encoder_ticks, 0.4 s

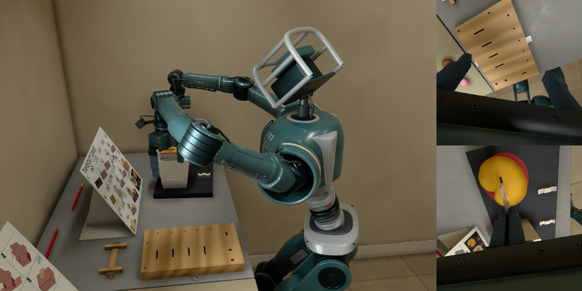R joints 108 35 -109 41 -74 96 -103, 599 -389 216, -1 1 -100, -95 -30 1, 3. L joints 132 42 -111 103 -58 92 38, 418 187 289, 0 0 -100, -30 -95 1, 110. Torso joints 340. Base. Camera -46 1266 836, 25 -89 -38, -96 -26 -2
3273,2450,813,2515,1207,3143,874,3,3555,2530,783,3216,1384,3099,2476,110,340,0,0,2048

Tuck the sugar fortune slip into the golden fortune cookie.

3186,2429,818,2429,1199,3073,817,6,3555,2531,783,3217,1385,3099,2477,110,340,0,0,2048
